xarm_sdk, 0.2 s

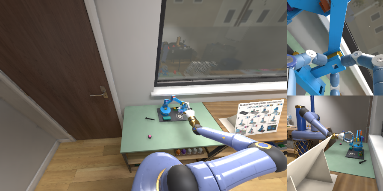R 591 -270 972, 100 0 -6, 3 -86 51, 29, tips 0 -24 132, 18 10 131, -20 11 132. Base. Camera 24 144 1623, 75 -6 -66, -8 -100 0
arm.set_servo_cartesian([590.6, -269.6, 972.4, 96.3, -59.4, 84.5])
arm.set_gripper_position(173)
arm.move_thumb(0.0, -24.2, 132.3)
arm.move_index(17.7, 9.8, 131.4)
arm.move_middle(-20.1, 10.8, 131.8)
base.move(0.0, 0.0, 0.0)

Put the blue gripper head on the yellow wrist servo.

arm.set_servo_cartesian([590.6, -269.6, 972.1, 96.7, -59.4, 84.2])
arm.set_gripper_position(83)
arm.move_thumb(0.0, -14.2, 126.4)
arm.move_index(10.7, 4.8, 127.9)
arm.move_middle(-8.6, 2.6, 123.7)
base.move(-0.1, 0.2, 0.0)
